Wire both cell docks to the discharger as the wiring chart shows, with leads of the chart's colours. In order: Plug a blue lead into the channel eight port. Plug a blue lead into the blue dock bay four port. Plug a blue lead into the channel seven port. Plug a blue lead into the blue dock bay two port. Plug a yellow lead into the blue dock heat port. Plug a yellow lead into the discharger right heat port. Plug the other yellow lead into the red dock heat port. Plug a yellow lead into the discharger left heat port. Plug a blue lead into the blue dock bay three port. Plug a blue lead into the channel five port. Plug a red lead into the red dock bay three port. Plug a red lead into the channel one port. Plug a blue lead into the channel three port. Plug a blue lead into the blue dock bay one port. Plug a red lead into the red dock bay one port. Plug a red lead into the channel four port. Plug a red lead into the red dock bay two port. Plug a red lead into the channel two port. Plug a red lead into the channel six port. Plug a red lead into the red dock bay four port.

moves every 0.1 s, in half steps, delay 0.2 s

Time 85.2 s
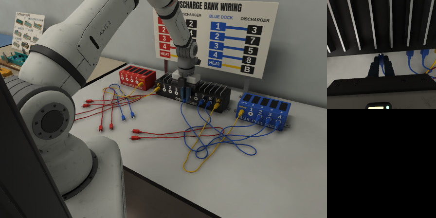C534 R518630457500600500584500446012e484503404

R508498514
R511500516
R512500519
R512500519
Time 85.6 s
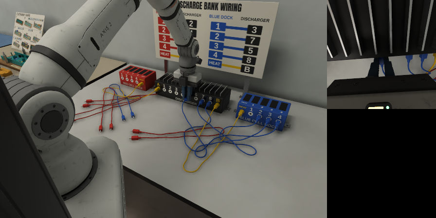C534 R520630459499600499584500446012e485505405

hold
hold
R502500504
R498500499
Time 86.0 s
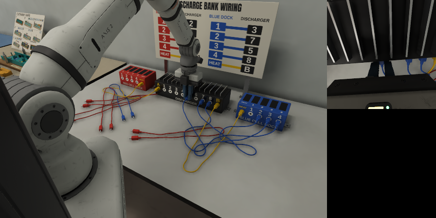C534 R520630461499600498584500446012e485506405

R499500497
hold
hold
R498500496500500500514
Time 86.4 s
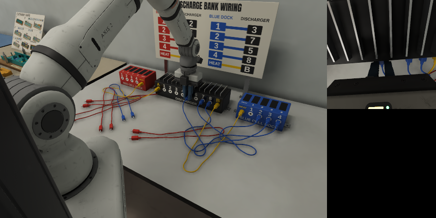C534 R520630461500600500584500446012e485505405

hold
hold
hold
hold
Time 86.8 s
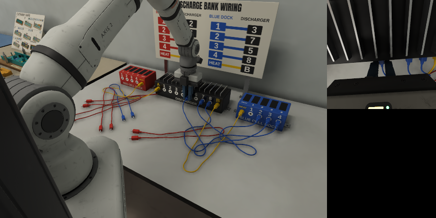C534 R520630460500600500584500446023e485505405

hold
R498488499
R496468495
R481452493
R457448493500498500500
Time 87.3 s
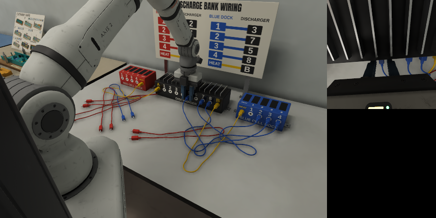C534 R520629460500600500584500446026e484503404

R429462497500486500500
R403484502500468500500
R386500506500450500500
R380506509499436502500
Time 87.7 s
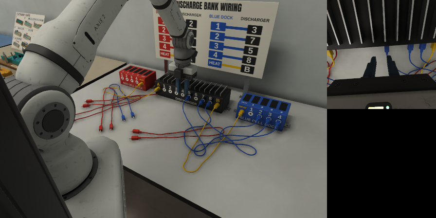C534 R510620459500600500587500451026e476494402

R380506509499428502500
R381506507499426502500
R381506507500426500500
R383504508500426500500
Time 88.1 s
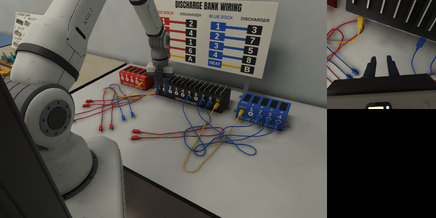C534 R486621461500600500600500495026e463491405

R381506507500426500500
R381506507501428503500
R381506507501428503500
R383504508499426502500
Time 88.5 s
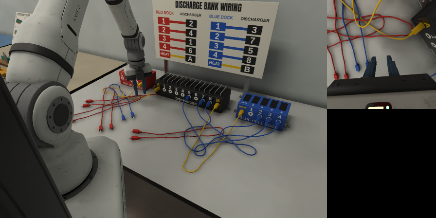C534 R462622462501600500589500545026e449489407

R383506508500426500500
R381506507500428500500
R381506507501428503500
R381504507501426503500
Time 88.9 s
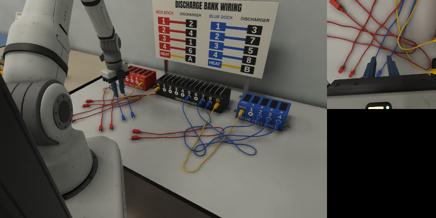C534 R438624464501600500555500584026e435490408

R384504507499434502500
R386504506500446500500
R402504508502464501500
R427504505502482501500
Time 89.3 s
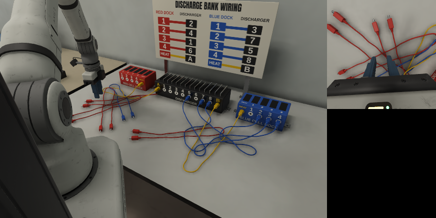C534 R411625466500600500505500600026e422492409

R456502504499494502500
R481500500
hold
hold
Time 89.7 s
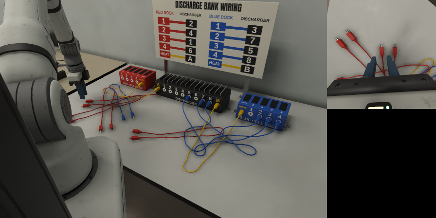C534 R400625466500600499497501600026e416495409

R500500500
R500502500
R502514501
R503530502
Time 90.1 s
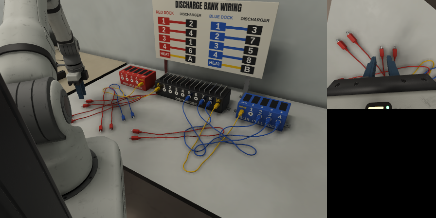C534 R400626466500600499497501600026e416495409

R503546502
R503554502
R503548499
R500534500
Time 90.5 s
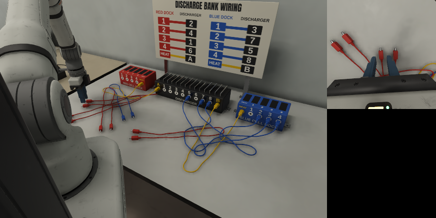C534 R401634467500600499497501600026e415500413

R500516500
hold
hold
R501500498500500500474
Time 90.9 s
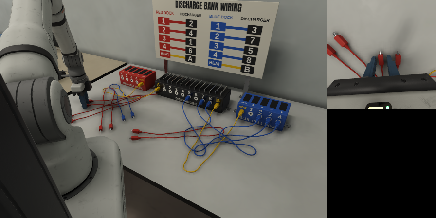C534 R401638467500600499497501600026e415503414

hold
hold
hold
hold
hold
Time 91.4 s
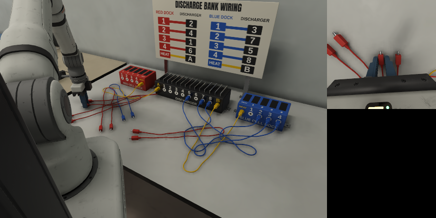C534 R401638466500600499497501600013e415503414

hold
hold
R504480505
R511458509502504501500
R520434517502526501500
